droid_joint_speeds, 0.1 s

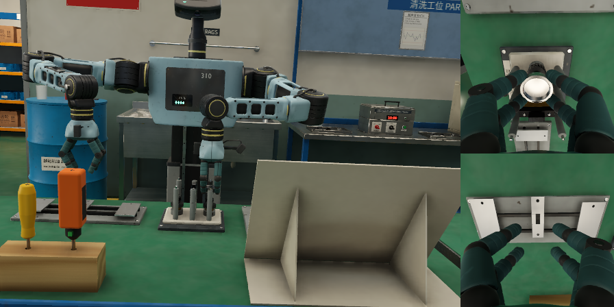R joints 109 76 -114 124 90 -82 -42, 389 -294 126, 0 0 -100, 0 100 0, 39, tips 18 -28 131, 19 27 131, -19 27 131, -19 -27 131. L joints 77 30 -86 105 -101 91 73, 429 64 93, 0 0 -100, 100 -2 0, 23, tips 19 18 130, 19 -21 131, -19 -20 130, -19 19 130. Torso joints 741. Base. Camera 1563 62 415, -98 4 -19, 4 100 5

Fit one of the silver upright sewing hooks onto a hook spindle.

[0.00, 0.00, 0.00, 0.00, 0.00, 0.00, 0.00, 0.65, 0.000, 0.000, 0.000, 0.000, 0.000, 0.000, 0.000, 0.000, 0.000, 0.000, 0.000, 0.000, -0.04, 0.03, -0.03, 0.01, -0.05, -0.05, -0.01, 0.93, 0.000, 0.000, 0.000, 0.010, 0.003, 0.008, 0.010, 0.004, 0.008, 0.010, -0.003, 0.007, 0.000, 0.000, 0.000, 0.00]
